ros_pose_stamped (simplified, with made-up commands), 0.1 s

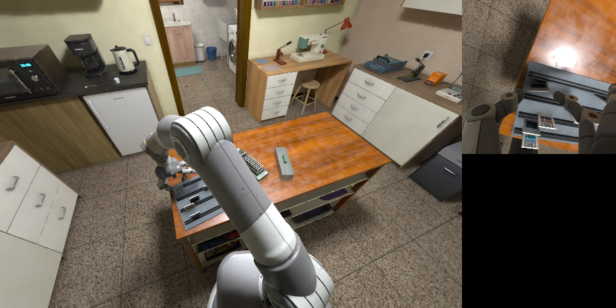R 530 397 88, 4 -5 -100, 61 -79 6, 56, tips 0 -41 176, 30 125 156, 0 39 178, -30 125 156. Camera 20 151 831, 68 -5 -73, -7 -100 0
pose: {position: {x: 0.5303, y: 0.3972, z: 0.0883}, orientation: {x: 0.946, y: 0.324, z: 0.010, w: 0.029}}
gripper: {position: 0.0562}
thumb: {thumb_x: 0.0000, thumb_y: -0.0408, thumb_z: 0.1758}
index: {index_x: 0.0303, index_y: 0.1252, index_z: 0.1564}
middle: {middle_x: 0.0000, middle_y: 0.0387, middle_z: 0.1783}
ring: {ring_x: -0.0303, ring_y: 0.1252, ring_z: 0.1564}

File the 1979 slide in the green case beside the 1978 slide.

pose: {position: {x: 0.5302, y: 0.3965, z: 0.0841}, orientation: {x: 0.946, y: 0.324, z: 0.010, w: 0.029}}
gripper: {position: 0.0565}
thumb: {thumb_x: 0.0000, thumb_y: -0.0403, thumb_z: 0.1757}
index: {index_x: 0.0303, index_y: 0.1256, index_z: 0.1560}
middle: {middle_x: 0.0000, middle_y: 0.0383, middle_z: 0.1780}
ring: {ring_x: -0.0303, ring_y: 0.1256, ring_z: 0.1560}
